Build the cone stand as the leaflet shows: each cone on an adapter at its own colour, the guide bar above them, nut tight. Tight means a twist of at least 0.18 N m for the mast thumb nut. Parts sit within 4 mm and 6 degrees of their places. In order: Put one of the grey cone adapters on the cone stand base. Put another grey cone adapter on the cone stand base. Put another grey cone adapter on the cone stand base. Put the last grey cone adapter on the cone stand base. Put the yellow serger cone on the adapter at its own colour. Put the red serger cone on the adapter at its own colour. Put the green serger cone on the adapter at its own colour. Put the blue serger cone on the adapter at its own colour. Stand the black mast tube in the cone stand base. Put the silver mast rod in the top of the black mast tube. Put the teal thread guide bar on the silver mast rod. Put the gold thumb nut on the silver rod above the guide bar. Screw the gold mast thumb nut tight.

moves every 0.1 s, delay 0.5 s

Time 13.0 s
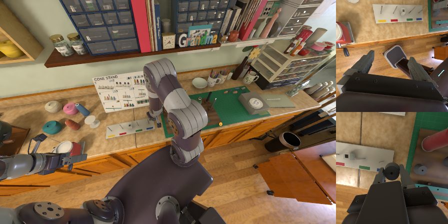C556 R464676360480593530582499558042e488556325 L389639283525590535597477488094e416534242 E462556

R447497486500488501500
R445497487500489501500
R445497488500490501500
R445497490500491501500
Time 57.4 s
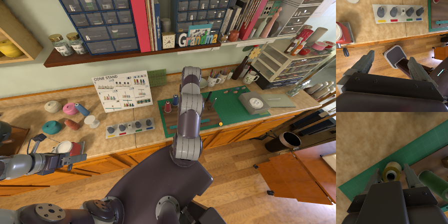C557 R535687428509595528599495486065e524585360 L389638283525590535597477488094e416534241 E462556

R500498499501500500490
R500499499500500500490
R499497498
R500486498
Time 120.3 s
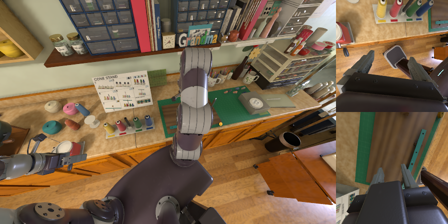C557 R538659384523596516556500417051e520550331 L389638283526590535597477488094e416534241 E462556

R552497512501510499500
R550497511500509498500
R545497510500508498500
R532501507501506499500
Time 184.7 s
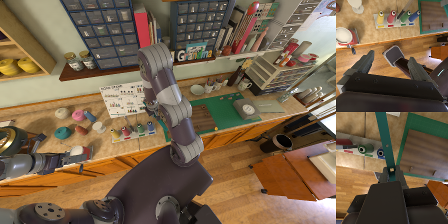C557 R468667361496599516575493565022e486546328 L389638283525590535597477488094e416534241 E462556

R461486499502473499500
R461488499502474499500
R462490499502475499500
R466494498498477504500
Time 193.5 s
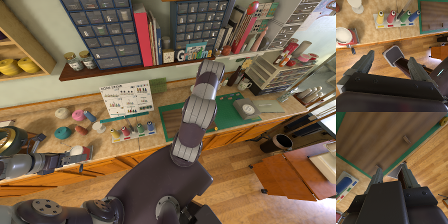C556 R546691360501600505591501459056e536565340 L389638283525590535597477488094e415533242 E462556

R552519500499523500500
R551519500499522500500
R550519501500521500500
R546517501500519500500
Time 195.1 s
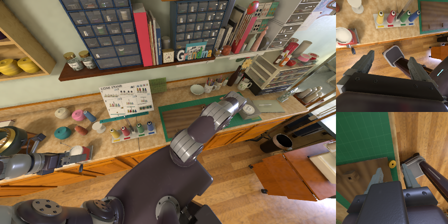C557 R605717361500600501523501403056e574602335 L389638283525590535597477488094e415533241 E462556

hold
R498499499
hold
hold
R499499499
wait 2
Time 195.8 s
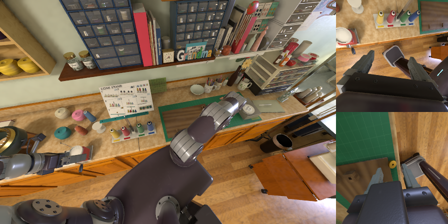C557 R605717362500600501523501403056e574602335 L389638283525590535597477488094e415533241 E462556

R500500498502488499500
R500502498505476497500
R500503498506472496500
R500502499506470496500
R499503498506468496500
R500503498506468496500
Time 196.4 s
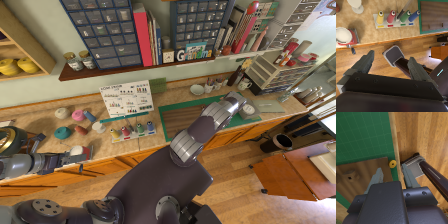C557 R604717361500600502531502405056e574602335 L389638283525590535597477488094e415533241 E462556

R500503499506468496500
R499503499506468496500
R499502499507467496500
R499503498507468496500
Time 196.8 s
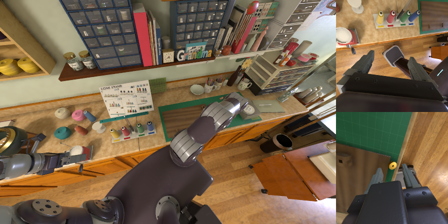C557 R605718361503599510565506424056e574602333 L389638283525590535597477488094e415533241 E462556

R499503499506468496500
R498503499506469496489
R498508500504478497500
R498513502502488498489
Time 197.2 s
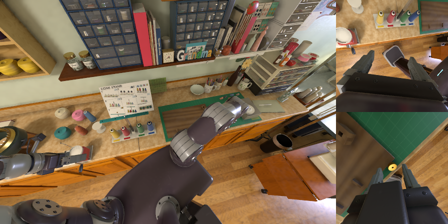C557 R604720361501598521593506465056e574604329 L389638283525590535597477488094e415533241 E462556

R499512503
R499508502501499500460
R499503500501500500460
R499501500500500500490
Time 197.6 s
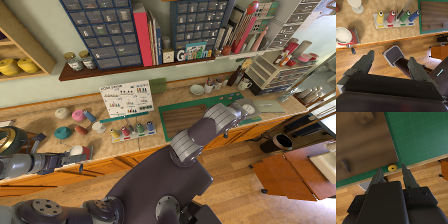C556 R604723361495596529599501514045e574610324 L389638283525590535597477488094e415533242 E462556

R499501500500500500490
R499501500500500500490
hold
hold
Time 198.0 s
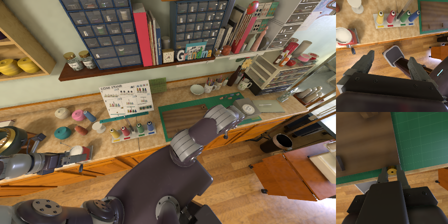C556 R604727362494595530598500518027e574615324 L389638283525590535597477488094e415533242 E462556

hold
hold
R499494502499500499500
R498488504497500499500
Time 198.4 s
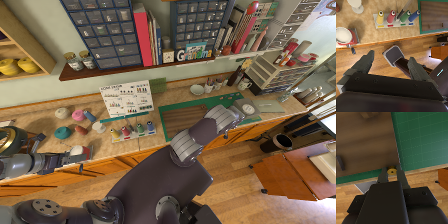C556 R604727362494595530598500519027e574615324 L389638283525590535597477488094e415533242 E462556

R498489504491500499500
R497495504486500498500
R497498506483500497500
R498498507482500496500
R498499508482500496500
R498499508483500496500
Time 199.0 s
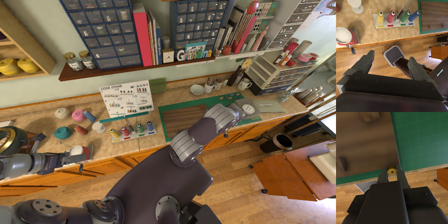C556 R603724363495596526598500519027e573612325 L389638283525590535597478488094e415533241 E462556

R499498507483500496500
R499498506483500496500
R499500504487500496500e491522514 Le500500500
R499502503493500498500e496514511 Le500500501
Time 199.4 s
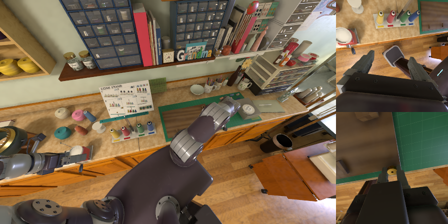C557 R603724367499600498598501519027e570613337 L389638283525590535597477488094e415533241 E462556

R499505501497500499500
R499506499e500508502 Le500500501
R499504499e500504501
R499501499500500500515e500502500
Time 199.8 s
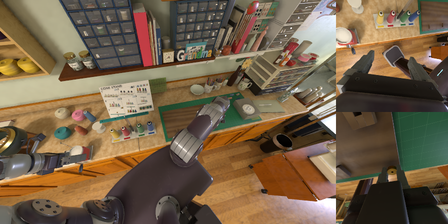C557 R602723369504597474598500518027e565622345 L389638283525590535597477488094e415533241 E462556

hold
hold
hold
R500499499502500500500
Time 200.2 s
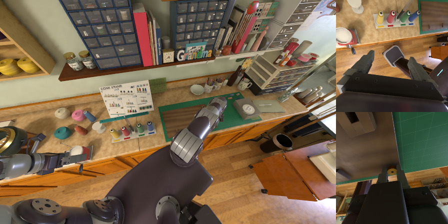C557 R602726370505596471598500518027e565625346 L389638283525590535597477488094e415533241 E462556

R499499499506500501500
R499499500511500502500
R499499499513500503500
R499499499514500503500
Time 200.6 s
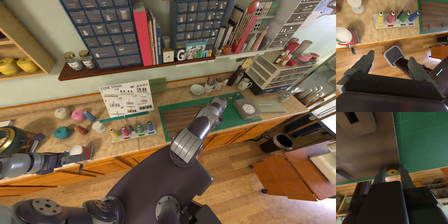C557 R602726370505596471598500518042e565625346 L389637283525590535597477488094e415533241 E462556

R500499499513500503500
R500498500511500502500
R499498500507500501500
hold
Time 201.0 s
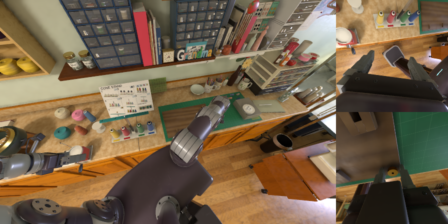C557 R602726370503599485598500518042e568618344 L389637283525590535597477488094e415533241 E462556

hold
R500499499
hold
hold
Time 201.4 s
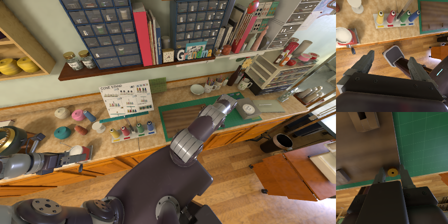C557 R602726371500600500598500519042e571613342 L389637283525590535597477488094e415533241 E462556

R500499497
R501498496500500500460
R501498497500500500460
R500499498500500500473
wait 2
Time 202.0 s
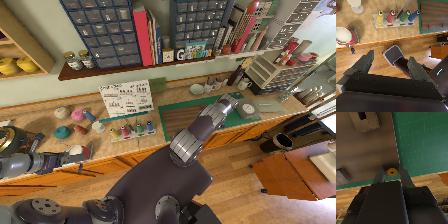C557 R602726370500600501598500519042e572612341 L389637283525590535597477488094e415533241 E462556

hold
R499497500
R499490500
R499483499
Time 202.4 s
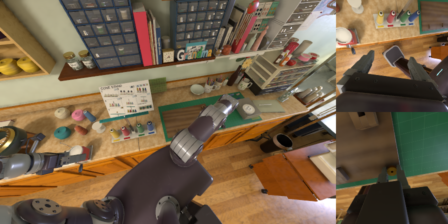C557 R602726370500600500598500519027e572612340 L389637283525590535597477488094e415533241 E462556

R499482498
R500484499
R500491499
hold
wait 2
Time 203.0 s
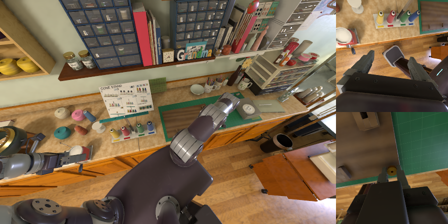C557 R602721370500600501598500519027e572607340 L389637283525590535597477488094e415533241 E462556

hold
R487492498500496500500
R473486497500490500500
R462481496500485500500
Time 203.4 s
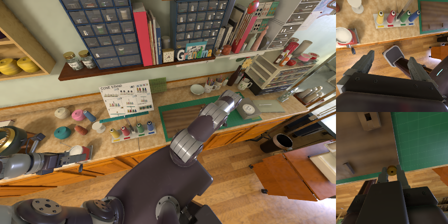C557 R602718370500600500598500519027e572605340 L389637283525590535597477488094e415533241 E462556

R454478495500482500500e482464510 Le500499500
R451477494500481501500
R451477495499480501500
R451477495499478501500
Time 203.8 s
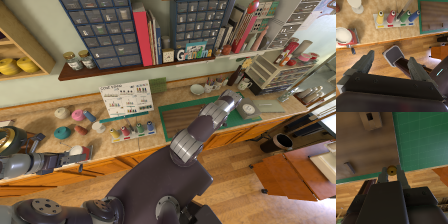C557 R598716369500600501597500523027e569600341 L389637283525590535597478488094e415533241 E462556

R451477494500477501500
R451477494500477501500
R451476494499476501500
R451476495499475501500
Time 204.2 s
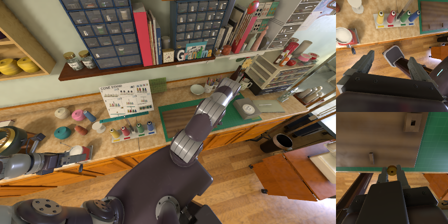C557 R582709368501600501589499545027e563588345 L389637283525590535597478488094e415533241 E462556

R452477495500475501500
R451477494500474501500
R452477494500473501500
R452477495500472501500
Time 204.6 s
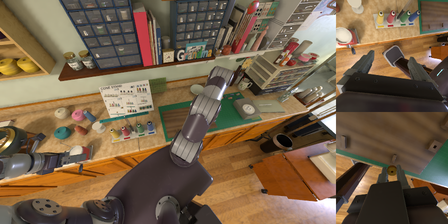C557 R558698366501600501566499576027e545572347 L389637283525590535597478488094e415533241 E462556

R452478495499472500500
R453478495499471500500
R453478495500471501500
R454478495500471502500
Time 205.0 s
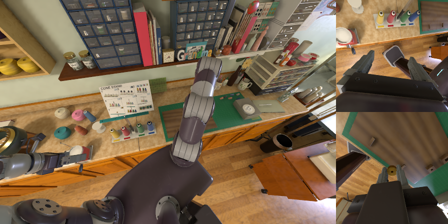C557 R536688364501600501532499595027e529562345 L389637283525590535597477488094e416533241 E462556

R454477495499472501500
R453477496499472501500
R452478496500471501500
R452477496500471501500
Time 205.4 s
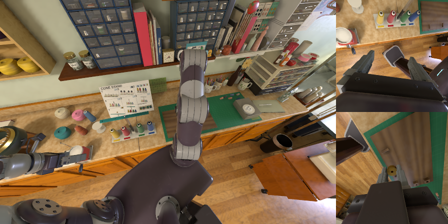C557 R516678363501600501489500599027e513553340 L389638283525590535597477488094e416533241 E462556

R453478495499472501500
R452481495499473501500
R450485496499473501500
R450490496499473501500
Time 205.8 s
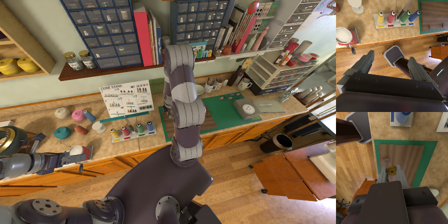C557 R495668361501600501448500585027e501547332 L389638283525590535597477488094e416533241 E462556

R449493496500474502500
R448494496500475502500
R447493496500475501500
R447493495499476501500
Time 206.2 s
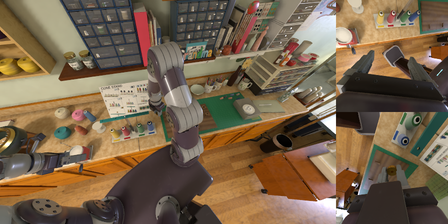C556 R474660359501600501418501557027e491545325 L389638283525590535597477488094e416533241 E462556

R448493495499477501500
R450494496500479502500
R456495497500482502500
R469499497500487501500
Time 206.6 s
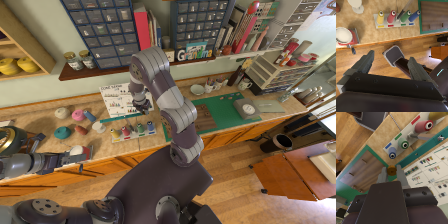C557 R451657358501600501402501521027e481548323 L389638283525590535597477488094e416533241 E462556

R483504498500492501500
R494503500
hold
hold
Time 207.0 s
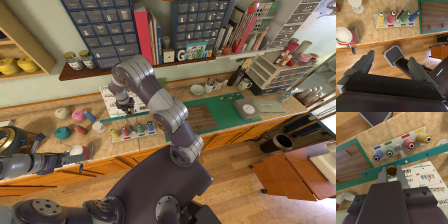C557 R429654356500600500401500487027e470554322 L389638283525590535597477488094e417533241 E462556

hold
R501500499
hold
hold
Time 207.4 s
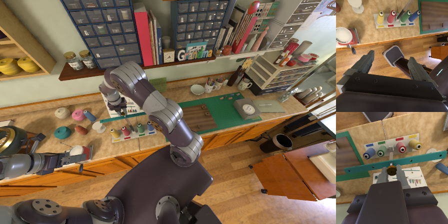C557 R422656355500600500403500477027e468556322 L389638283526590535597477488094e417533241 E462556

hold
hold
hold
hold
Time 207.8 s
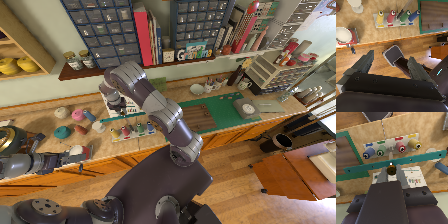C557 R422656355500600500403499477027e467557322 L389638283525590535597477488094e416533241 E462556

hold
hold
hold
R503499500
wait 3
R503501499500507500500
R504503498500515500500
